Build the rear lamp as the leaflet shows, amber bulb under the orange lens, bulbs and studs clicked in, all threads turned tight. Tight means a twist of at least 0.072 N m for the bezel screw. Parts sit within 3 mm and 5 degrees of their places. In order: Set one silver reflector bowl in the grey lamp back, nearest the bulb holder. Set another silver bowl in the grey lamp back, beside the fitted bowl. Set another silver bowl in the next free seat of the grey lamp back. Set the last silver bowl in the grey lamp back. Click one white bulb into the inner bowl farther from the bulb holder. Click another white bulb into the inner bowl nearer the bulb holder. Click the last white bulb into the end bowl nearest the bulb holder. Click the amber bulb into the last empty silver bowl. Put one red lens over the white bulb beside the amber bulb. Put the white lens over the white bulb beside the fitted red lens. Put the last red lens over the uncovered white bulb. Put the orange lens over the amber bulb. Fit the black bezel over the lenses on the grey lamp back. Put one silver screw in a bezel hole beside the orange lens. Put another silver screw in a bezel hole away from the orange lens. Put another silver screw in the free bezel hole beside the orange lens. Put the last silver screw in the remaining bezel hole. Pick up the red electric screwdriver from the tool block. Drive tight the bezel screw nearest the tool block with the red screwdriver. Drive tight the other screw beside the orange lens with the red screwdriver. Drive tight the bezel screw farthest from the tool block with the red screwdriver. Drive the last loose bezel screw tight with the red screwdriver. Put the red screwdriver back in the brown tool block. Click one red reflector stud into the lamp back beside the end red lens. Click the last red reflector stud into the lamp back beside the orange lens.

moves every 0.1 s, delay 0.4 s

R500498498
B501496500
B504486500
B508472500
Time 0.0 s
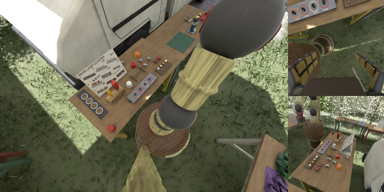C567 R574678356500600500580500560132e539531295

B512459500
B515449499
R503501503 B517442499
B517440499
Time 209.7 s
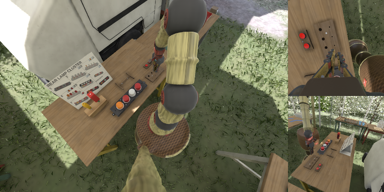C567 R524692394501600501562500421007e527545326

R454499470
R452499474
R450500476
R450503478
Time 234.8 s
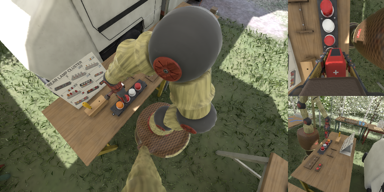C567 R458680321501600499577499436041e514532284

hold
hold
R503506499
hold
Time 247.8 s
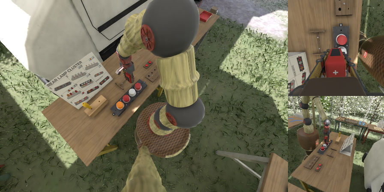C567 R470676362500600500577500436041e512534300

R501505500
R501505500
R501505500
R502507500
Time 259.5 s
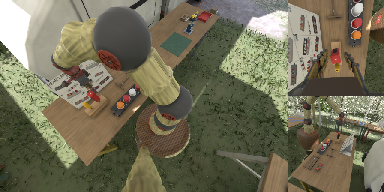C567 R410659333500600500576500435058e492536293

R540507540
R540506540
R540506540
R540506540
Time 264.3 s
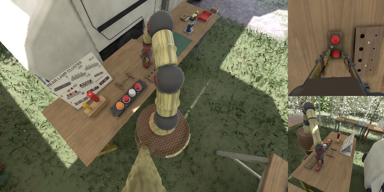C567 R505714430500600500577500436043e516571357

R500498499500500500460
hold
hold
hold
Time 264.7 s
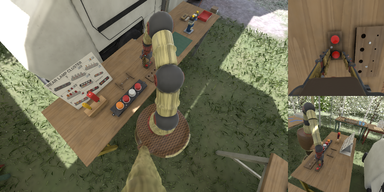C567 R505716430500600500577500436043e516571357

R500498499500500500463
hold
hold
hold
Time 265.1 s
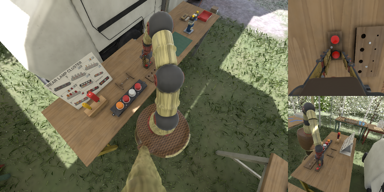C567 R505716430500600500577500436037e516571357

hold
hold
R499489498
R499479497
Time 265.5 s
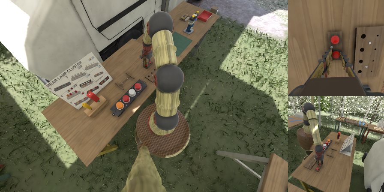C567 R505716430500600499577500436030e516572357

R498467490
R497462481
R493463469
R491470458
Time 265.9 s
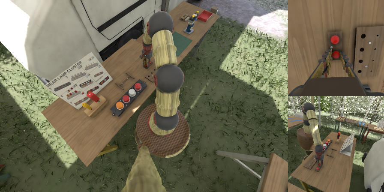C567 R505715430500600499577500436030e516571356

R490479451
R490486449
R489491448
R489493447
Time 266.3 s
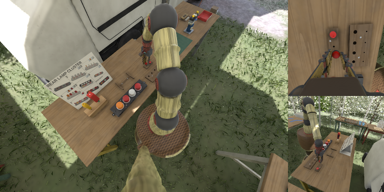C567 R504701423500600500577500436030e516560347

R489494447
R490496447
R491499453
R492502462
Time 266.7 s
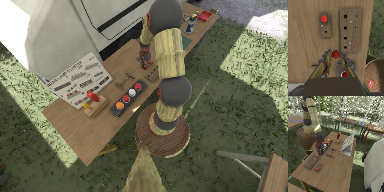C567 R500695403500600500577500436030e515549333

R495506476
R498508488
R500507496500500500500
R501505498
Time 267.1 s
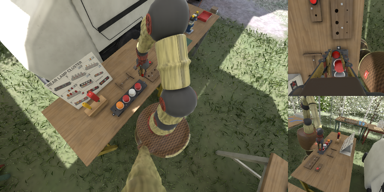C567 R495693383500600500577500436030e514542320

hold
R501499499
hold
hold
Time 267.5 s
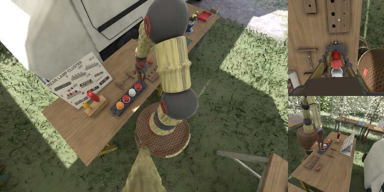C567 R494697376500600500577500436030e513543318

hold
hold
R501499500
hold
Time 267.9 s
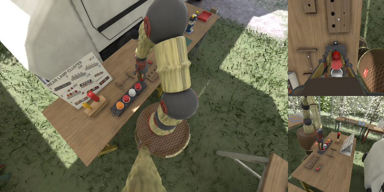C567 R494697376500600500577500436030e513543318

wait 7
R500509499
R499519498
R499525498
R499523499
R500518497
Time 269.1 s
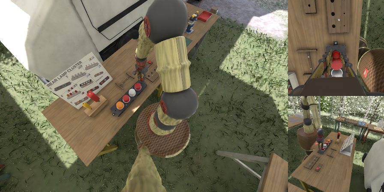C567 R494698376500600500577500436030e513543319

R500511498
R500507499
R501506499
R501504500
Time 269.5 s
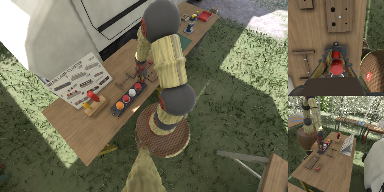C567 R493707376500600499577499436030e511548325

hold
hold
R501504500
R501508500
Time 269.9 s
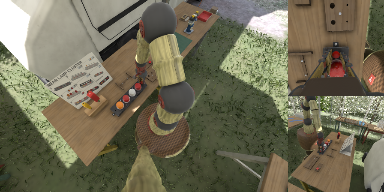C567 R493711376500600500577500436030e510551328

R501511500
R501513500
R501514500
R501513500
R501509500
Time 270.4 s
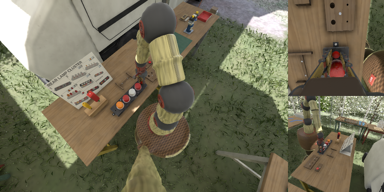C567 R493712376500600500577500436030e509551329

R501504500
R501500500
R501498500
R501497500
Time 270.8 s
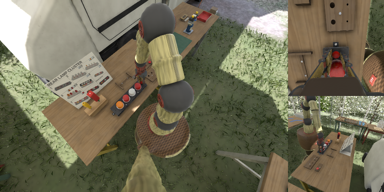C567 R492712377500600500577500436030e509551331

hold
hold
R501497500500500501512
hold
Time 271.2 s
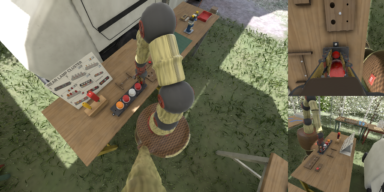C567 R493712376500600500577500436030e509551328

R501497500500500500500
hold
R501497500
hold
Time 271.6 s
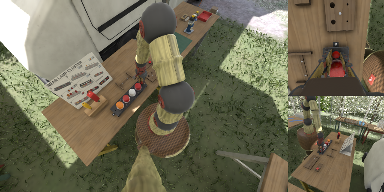C567 R493712375500600500577500436030e510551328

hold
hold
hold
hold
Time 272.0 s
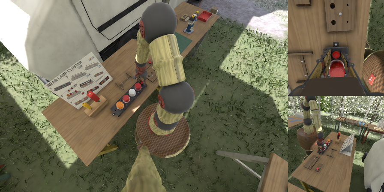C567 R493711376500600500577500436042e510550328

R501489500
R502480502
R505477513
R509482525
R512487540
R515492547
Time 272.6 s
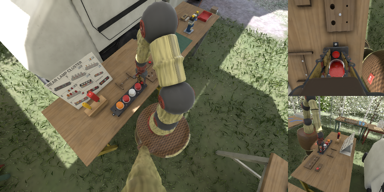C567 R494709376500600500577500436042e510550326

R517495551
R517497550
R516497549
R516498548
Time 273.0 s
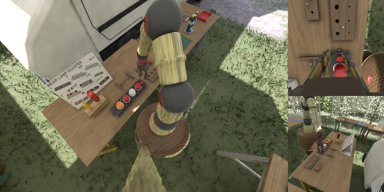C567 R497702389500600500577500436042e513548328

R516499549
R516500549
R515502549
R515504548
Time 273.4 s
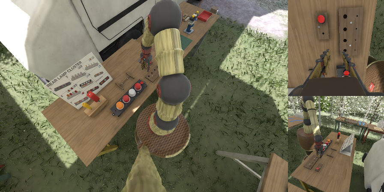C567 R504701409500600499577500436042e516554338

R513508541
R510511532
R506513517
R502512506
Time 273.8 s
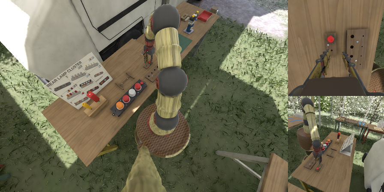C567 R511703430500600499577499436042e519563350

R500508499
R499504498
hold
hold
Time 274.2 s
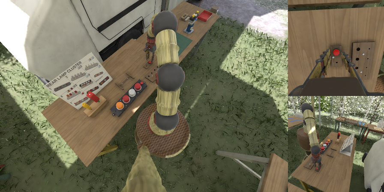C567 R514708442500600499577499436042e521572359

R500498499
hold
hold
hold
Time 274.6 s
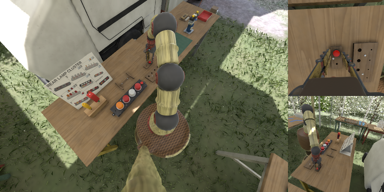C567 R514711442500600500577500436042e521574361

hold
R499497498
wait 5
R500498498
hold
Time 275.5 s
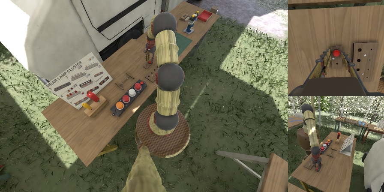C567 R514710442500600500577500436042e521574360

hold
R500505497
R500511496
R500513496
R500509498
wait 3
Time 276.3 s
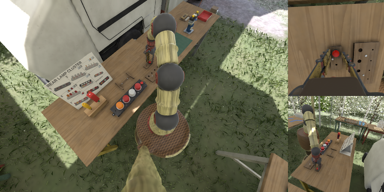C567 R514714441500600500577500436042e521575361

R500498499500500500460
R500499499500500500460
R500499499500500500460
hold
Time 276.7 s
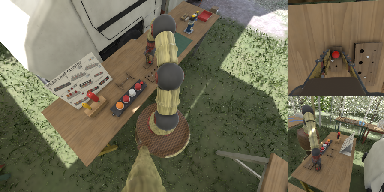C567 R514716441500600500577500436042e521577362

R500497498501500500461
hold
hold
hold
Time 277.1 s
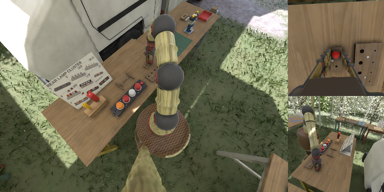C567 R514716441500600500577500436036e521577362

hold
hold
R500488499
R499476497
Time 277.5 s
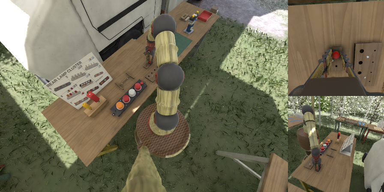C567 R514716441500600500577500436030e521576362

R496462493
R492455485
R486456474
R480464463
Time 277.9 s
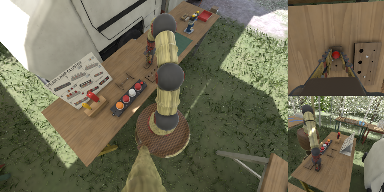C567 R514713441500600501577500436030e521576361

R475476456
R472485452
R472494450
R472497450
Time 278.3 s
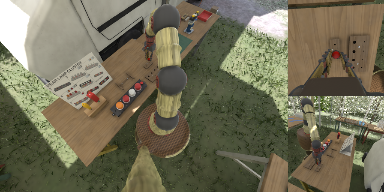C567 R510697433500600501577501436030e520564352

R472499449
R472498449
R472499449
R471498450
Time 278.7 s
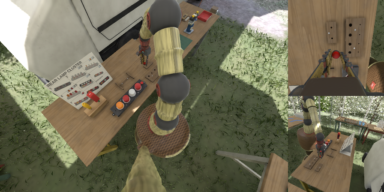C567 R499692414500600501577500436030e515552339

R471499449
R472499449
R472499449
R472499450
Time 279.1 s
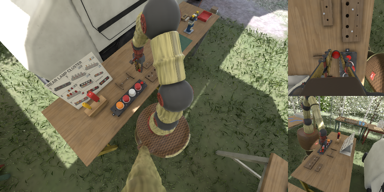C567 R487692394501600501577500436030e511546327

R472498451
R472499451
R472499450
R472499450
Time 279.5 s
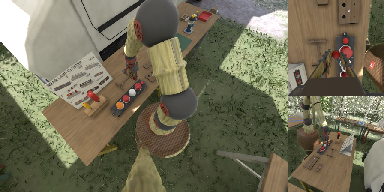C567 R475692373501600501577500436030e507542315

R472498450
R472499450
R473499451
R473499451
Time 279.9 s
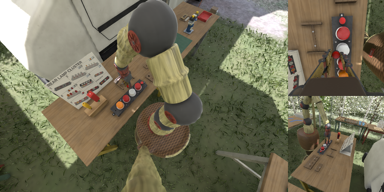C567 R463692353501600501577500436030e504539305

R472499451
R472501451
R475503455
R478505461
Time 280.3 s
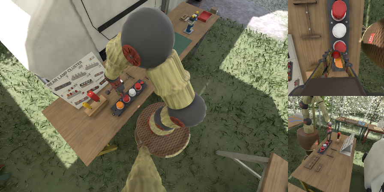C567 R452692332501600501577500436030e501538296

R485508474
R492510486
R498508495
R500505499
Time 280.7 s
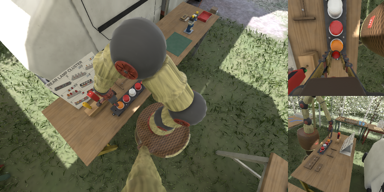C567 R441693313501600501577500436030e497538289

hold
hold
R501498500
hold
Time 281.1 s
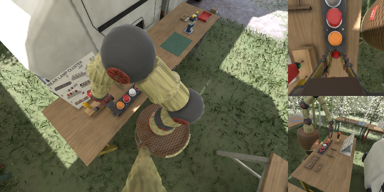C567 R438697308500600500577500436030e492540288

hold
hold
R502499501
R503499501
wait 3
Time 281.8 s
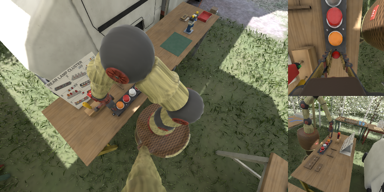C567 R437697308500600500577500436030e492540288

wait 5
R501508500
R500518499
R499524498
R499523498
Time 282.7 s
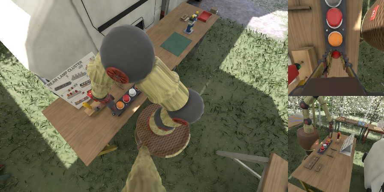C567 R438697308500600500577500436030e492540288

R501518498
R502511499
R501506500
R501505500
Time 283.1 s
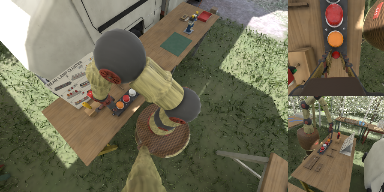C567 R437704308500600500577500436030e486544290

hold
hold
hold
R501503500
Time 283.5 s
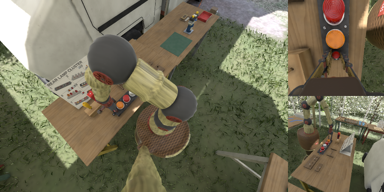C567 R437710307500600500577500436030e482548292

R501507500
R501510500
R501513500
R501513500
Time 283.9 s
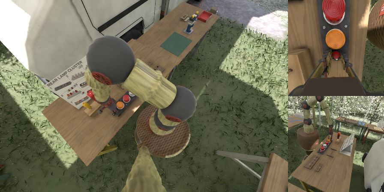C567 R437711307500600500577500436030e481548292

R501512500
R501508500
R501503500
R501499500
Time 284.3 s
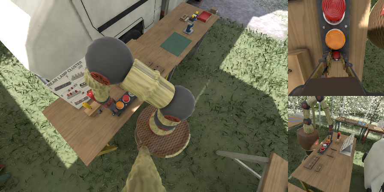C567 R435712308500600500577500436030e478549293

R501496500
hold
hold
R501496500500500500512
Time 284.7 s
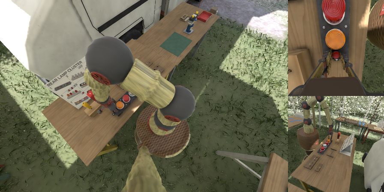C567 R436712308500600500577499436030e479549293

hold
hold
hold
hold
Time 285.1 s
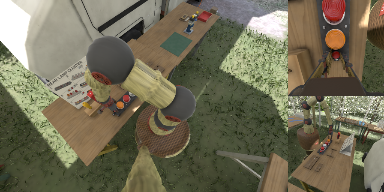C567 R437712307500600500577500436030e481548292

hold
hold
hold
R501485500
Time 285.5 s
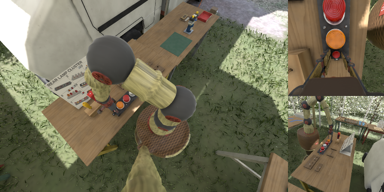C567 R437711308500600500577500436042e481548292

R502471500500500501540
R505455499500500501540
R510448497500500500540
R512443496500500500540
R514446495500500499540
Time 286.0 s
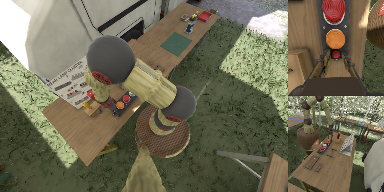C567 R437710307501600500577499436042e482547291

R512456496500500499540
R509467497500500499537
R506478498
R504486499
